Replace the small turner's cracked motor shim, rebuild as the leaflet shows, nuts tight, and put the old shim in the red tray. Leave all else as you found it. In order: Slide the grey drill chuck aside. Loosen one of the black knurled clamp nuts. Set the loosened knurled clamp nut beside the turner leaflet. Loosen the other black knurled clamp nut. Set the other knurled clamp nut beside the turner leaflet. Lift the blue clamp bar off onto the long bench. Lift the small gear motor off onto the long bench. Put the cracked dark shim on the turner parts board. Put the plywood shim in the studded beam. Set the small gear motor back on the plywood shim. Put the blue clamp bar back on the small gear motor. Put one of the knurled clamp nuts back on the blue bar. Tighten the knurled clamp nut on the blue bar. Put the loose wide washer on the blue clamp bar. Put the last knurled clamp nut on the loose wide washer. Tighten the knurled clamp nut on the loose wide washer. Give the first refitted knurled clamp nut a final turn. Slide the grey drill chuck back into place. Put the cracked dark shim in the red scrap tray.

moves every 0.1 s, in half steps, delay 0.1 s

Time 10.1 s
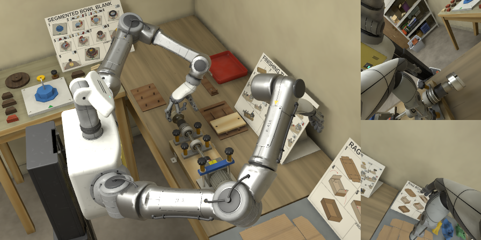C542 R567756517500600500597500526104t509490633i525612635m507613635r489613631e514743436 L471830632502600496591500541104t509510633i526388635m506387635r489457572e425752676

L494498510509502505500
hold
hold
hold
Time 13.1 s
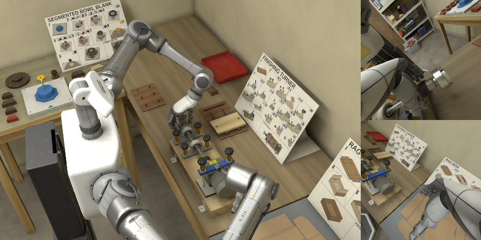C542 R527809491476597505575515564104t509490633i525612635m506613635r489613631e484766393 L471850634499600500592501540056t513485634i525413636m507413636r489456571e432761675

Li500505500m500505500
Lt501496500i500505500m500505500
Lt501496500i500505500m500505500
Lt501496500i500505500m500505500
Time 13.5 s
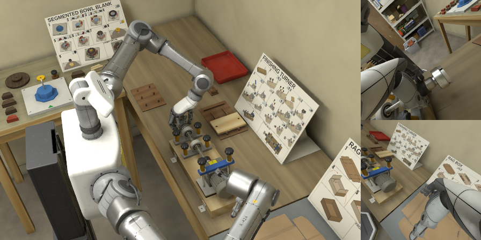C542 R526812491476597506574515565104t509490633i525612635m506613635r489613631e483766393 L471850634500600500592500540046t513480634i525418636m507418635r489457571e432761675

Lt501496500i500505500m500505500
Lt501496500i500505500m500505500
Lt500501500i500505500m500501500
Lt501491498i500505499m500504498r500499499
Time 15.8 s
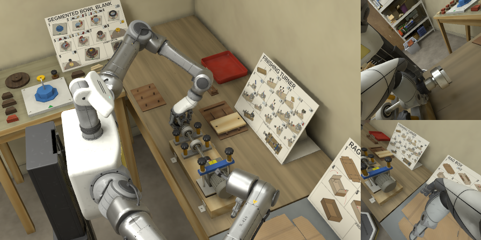C542 R526812490476597506574515565104t509490633i525612635m506613635r489613631e483766392 L471850634500600500592500540035t514476634i526425635m506424635r489453560e430761676

L488500523t502472492m500513496
L488498523t502472492
L489498522t502472492
L489498519t502472492i498514496
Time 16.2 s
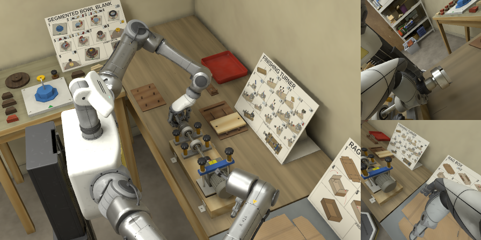C542 R526812491476597506574515565104t509490633i525612635m506613635r489613631e483766393 L469850639500600500592500540035t514476634i526425635m507424635r489453560e427760677

L491498515t502472492
Lt502472492
Lt502472491
Lt502472491
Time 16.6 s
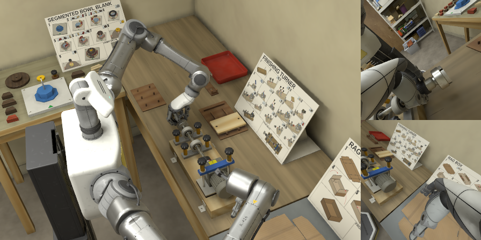C542 R526812490476597506574515565104t509490633i525612635m506613635r489613631e483766392 L468850640500600500592500540035t514476634i525425635m507424635r489453560e426760677

Lt502472492
L497498501500500500500t502472492
Lt502472492
Lt502472492
Lt502472492
L498498499t502472492
Lt502472492
L497498501t502472492
Lt502472492
Lt501480495i499510498m500509497
L496498502t500494499i500503499m500503499
L495498504500502500500t500501500i500499500m500499500
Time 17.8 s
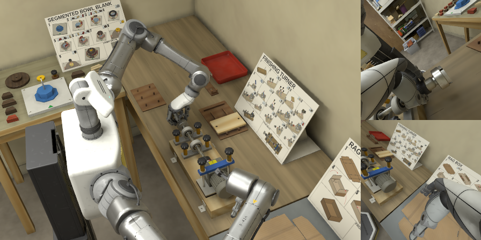C542 R526812491476597506574515565104t509490633i525612635m506613635r489613631e483766393 L468850640500600500592500540036t514476634i525424635m507424635r489453560e426760677

hold
L498498503i500499500m500499500
Lt500500499i500499500m500499500
L498496499t500503500i500497500m500497500
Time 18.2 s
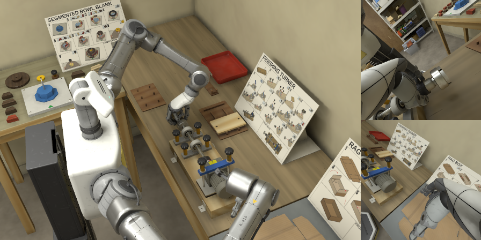C542 R526811491476597506574515565104t509490633i525612635m506613635r489613631e483766393 L468850641500600500592500539040t514478634i525422635m507422636r489453560e426760677

L498484499t499506500i500493500m500493500r500502503
R498498499 L498468499t499508500i500491500m500491500r500503507
L498454499r500503507
L497448501r500501506
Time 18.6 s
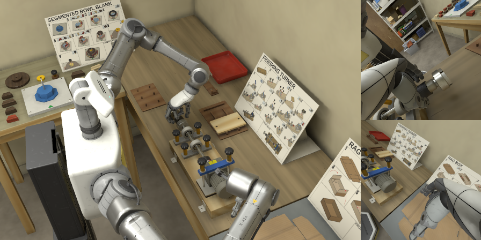C542 R526811491476597506574515565104t509490633i525612635m506613635r489613631e483766393 L468843641500600500592500539057t513486634i525413635m507413636r489457567e424758677

L497456501r500500504
L498468499r500500503
L498484499
L498494499t500499501
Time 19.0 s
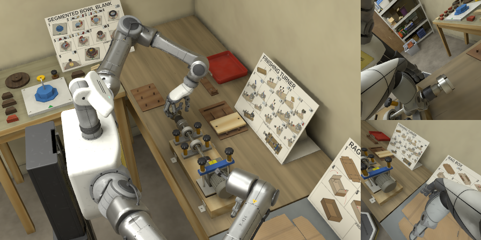C542 R526811491476597506574515565104t509490633i525612635m506613635r489613631e483766393 L468837641500600500592500539058t513487634i525413635m507412636r489457571e422755677

hold
hold
L502482492500518500500
L508464484500540500500t500499500i500501500m500501500
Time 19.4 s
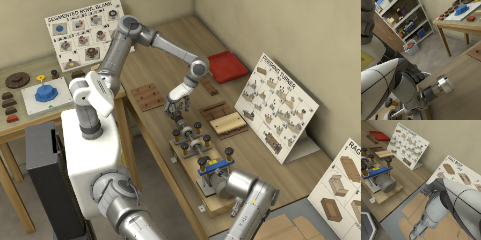C542 R526811491476597506574515565104t509490633i525612635m506613635r489613631e483766393 L468836641500600499594500535057t513486634i525413635m507412636r489457571e423755677

L514442473501564498500t500495499i500502500m500503499
L520428468503582499500t500499500i500501500m500502500e555464475
L521420461502592501500t500496500i500502500m500503500e559454468
L523420458502594501500t500499500m500501500e558434458
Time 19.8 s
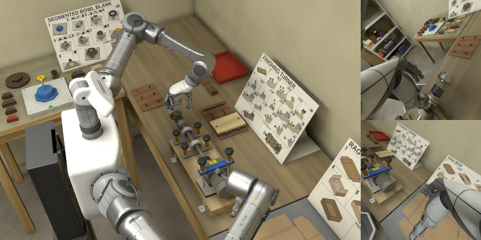C542 R526812491476597506574515565104t509490633i525612635m506613635r489613631e483766393 L472823634501600499598499481052t513483634i525414636m507415635r489457571e432748672

L525430455502594501500t500496500i500502500m500502500e557414446
L530444448502594501500t500500499m500501500e554404435
L536464438500594500500t500501500e555408426
L543480430500594500500t500501500i500501500e557432430
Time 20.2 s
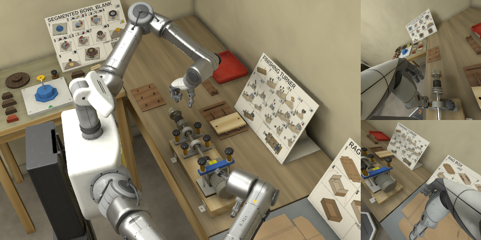C542 R526811490476597506574515565104t509490633i525612635m506613635r489613631e483766393 L479811623500600500563500423049t513481634i525416636m507417635r489457571e443729660

L545492427500594500500e556460438
L547500423500594500500t500499500i500502500m500501500
L547502423501594498500t500495500i500502500m500502500
L545500422499594497500t500499500m500501500
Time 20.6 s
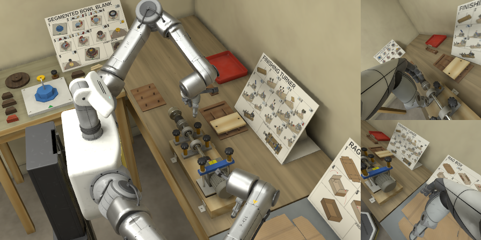C542 R526812490476597506574515565104t509490633i525612635m506613635r489613631e483766393 L490811605499600501491501400045t514479634i525418636m507418635r489457571e454723648

L545500422498594499500e524490472
L547500423497594498500e515492479
L548500422497594498500e511498490
L547500423497594498500e506508501
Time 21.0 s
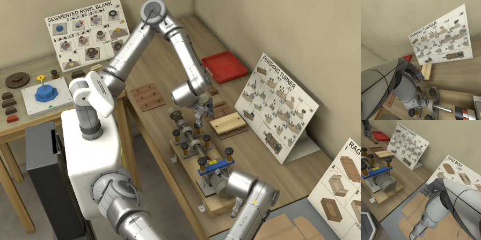C542 R526811490476597506574515565104t509490633i525612635m506613635r489613631e483766393 L499811591499600501436500423046t514480634i525418636m507418635r489457571e458721642

L547502423497596498500e502514508
L547500423497594498500
L547500423496594500500
L548500426496594500500
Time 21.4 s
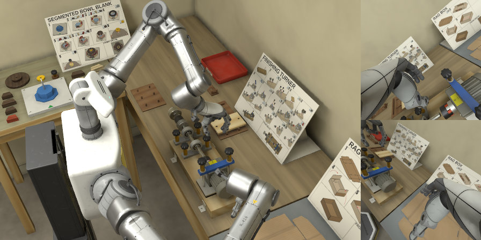C542 R526811490476597506574515565104t509490633i525612635m506613635r489613631e483766393 L509812574499600502402499482046t513480634i525418636m507418635r489457571e459724643

L543502433494588499500e508534517
L537506443494576499500e513536513
L525518464495548497500
L513530482495522497500
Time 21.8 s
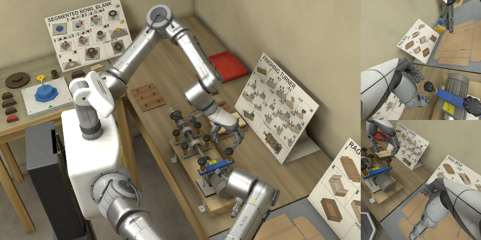C542 R526812490476597506574515565104t509490633i525612635m506613635r489613631e483766393 L518815561500600502407499536046t513480634i525418636m507418635r489457571e463730644

L504536493
L500534500496502500500t500499500i500502500m500502500
L496520502t501496500i500505500m500505500
L496508502i500505500m500505500
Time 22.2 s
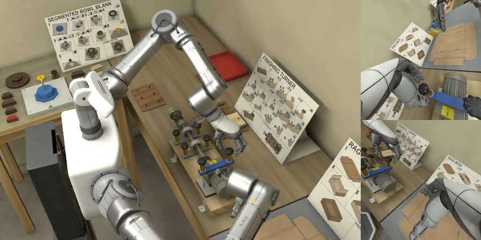C542 R526811490476597506574515565104t509490633i525612635m506613635r489613631e483766393 L518821561500600500407500538040t514478634i525422636m507422635r489457571e465735645

Lt501496500i500505500m500505500
Lt501496500i500505500m500505500
Li500505500m500505500
Lt501496500i500506500m500505500
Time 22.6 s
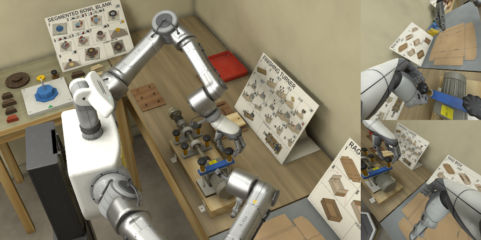C542 R526811490476597506574515565104t509490633i525612635m506613635r489613631e483766392 L518821560500600500407500537031t515474634i525427636m507427635r489457571e465735645

Lt501496500i500506500m500505500
Lt500501500i500506500m500505500
Lt500499500i500501500m500501500
Lt501483496i499508497m500507497r500500499
Lt504467489i498515494m499513493r500500497
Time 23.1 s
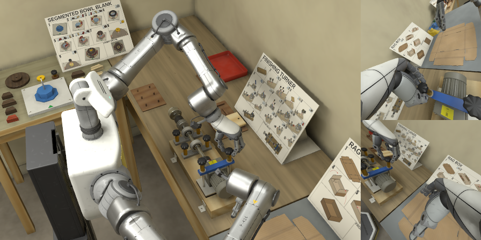C542 R526812490476597506574515565104t509490633i525612635m506613635r489613631e483766393 L518821560500600500407500537024t515472634i526432635m507431635r489457570e465735645

Lt505458482i497520492m499519491
Lt505460483r500500497
Lt505459482i496521491m499519491r500500497
Lt505460483r500500497
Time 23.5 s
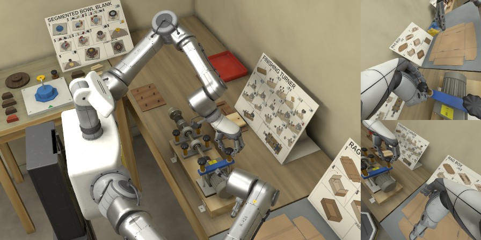C542 R526811490476597506574515565104t509490633i525612635m506613635r489613631e483766393 L518821561500600500407500537022t515470634i526433635m507432635r489457567e465735645

Lt505460482r500500497
L499498502500498500500t505460482r500499497
L499498502500494500500t505459482i497521492r500499497
L499496502500490500500t505460482
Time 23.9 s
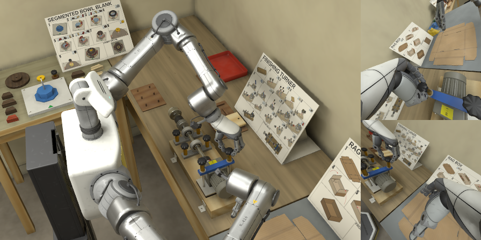C542 R526811490476597506574515565104t509490633i525612635m506613635r489613631e483766393 L518821560500600500406500535022t515471634i525433635m506432635r489456562e466735644

L497498501500486500500t505460482r500499498
L497498501501482498500t504460482
L496498502501480498500t504459482r500499499
L498498503500480500500t504460482m499520491r500498499
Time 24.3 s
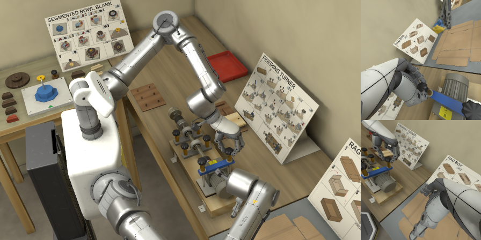C542 R526812490476597506574515565104t509490633i525612635m506613635r489613631e483766393 L518821560500600500403500525022t515470634i526434635m507432635r489455561e467734642

L498498503500484500500t504460482
L496498502500486500500t504460482
L496498502500478500500t504460482
L498498503500466500500t504460482
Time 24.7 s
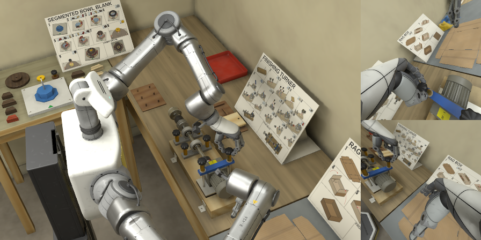C542 R526811490476597506574515565104t509490633i525612635m506613635r489613631e483766393 L518821560500600499401500514021t515470634i526434635m507431635r489453560e469733640

L496498502500456500500t504460482
L496498502502450501500t504460482e528486451
L496498502502444501500t504460482
L496498502502440501500t504460483
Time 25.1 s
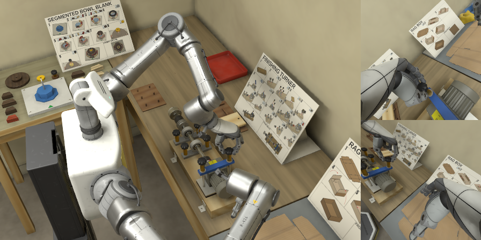C542 R526812490476597506574515565104t509490633i525612635m506613635r489613631e483766393 L518821560500600499402500479021t515470634i526433635m506431635r489453560e474731631

L496498502501460498500t503463484i497519492m499519491
L496498502501484498500t504462484
Lt503463485i497519493
Lt502469488i497515494m500516493
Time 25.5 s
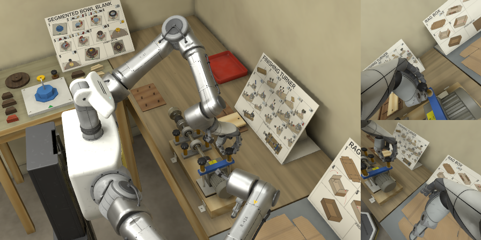C542 R526811490476597506574515565104t509490633i525612635m507613635r489613631e484766393 L518821560501600500408501462021t515470634i527434635m506432635r489453560e476731626

L496498502502498501500t503466487i496517494m500517493
L496498502499478502500t502468488i496516494
L496498502499452502500t502471490i497515495m500515494
L496498502500426500500t501474491i498514495m500514494
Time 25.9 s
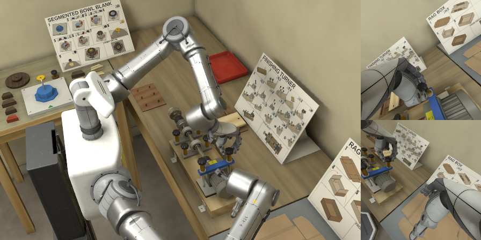C542 R526812490476597506574515565104t509490633i525612635m507613635r489613631e483766393 L518821560500600500415500447022t515470634i526433635m506431635r489453560e479731622

L494498501500406500500t501475492i498513496m500513495
L494498501500396500500t501477493i498512496m500512495e537520429
L494498501502394501500t501478493
L494498501501394503500t500478493i498511496m499511495e525514440
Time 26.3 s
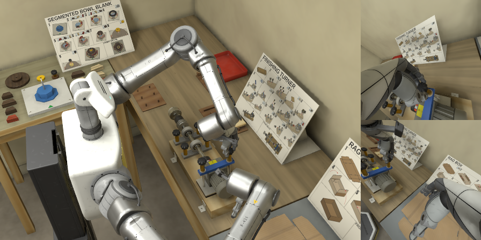C542 R526812490476597506574515565104t509490633i525612635m506613635r489613631e484766393 L518821561500600500481500402022t515471634i527433636m508431635r489453560e485734609

L494498501499394502500t500479493e515502446
L496498500500394500500t500479494m499511496e512504458
L496498500498394499500t500479494i497510497
L496498500498394499500t500480495
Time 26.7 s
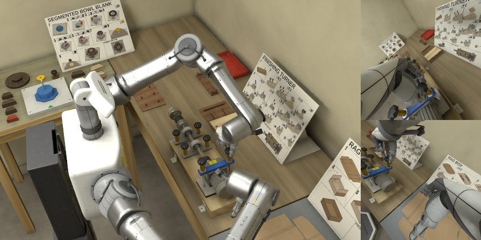C542 R526811490476597506574515565104t509490633i525612635m506613635r489613631e483766393 L518821561500600501547500412023t515471634i526433636m507431636r489453560e488736601

L496498500498394499500t500480494
L496498500497394501500t500480494e506534529
L497498498497394501500t500480494
L497498498498394499500t500480494
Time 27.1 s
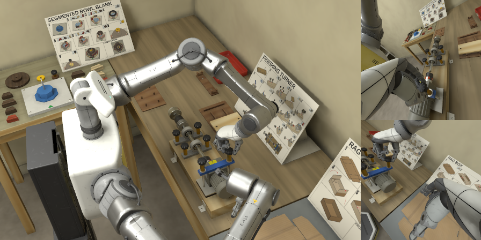C542 R526812490476597506574515565104t509490633i525612635m506613635r489613631e483766393 L518821561500600501595500470023t515471634i526433636m507431636r489453560e489743608

L497498498498394499500t500480494
L497498498498394499500t500480494
L498498499498394499500t500480494
L498498499497394498500t500480494
